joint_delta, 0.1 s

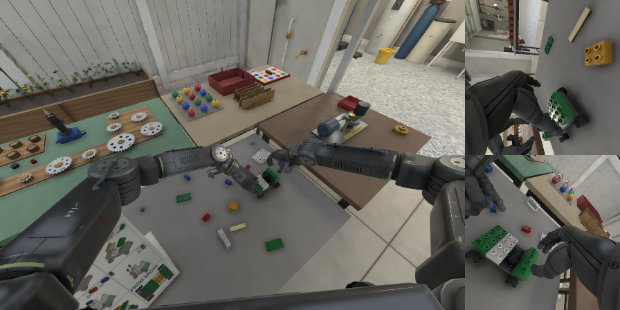R joints 74 56 -101 99 59 -33 29, 537 -218 867, -2 1 -100, 87 49 -1, 32, tips 13 17 104, 20 62 105, 5 62 105, -9 34 55, -18 33 50. L joints 68 12 -100 68 130 -47 -135, 476 -111 847, 30 -54 -79, 87 50 0, 61, tips 13 11 103, 13 -89 104, 6 -36 62, -9 -34 55, -18 -33 50. Torso joints 764. Base. Head -4 49. Camera 132 -7 1431, 65 -5 -75, -7 -100 0

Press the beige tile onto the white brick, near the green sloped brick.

R500500500500500500500493t500503500i500495500m500495500r500500500l500500500 L500500500500500500500499t500500500i500500500m500500499r500500499l500500500 B500500500
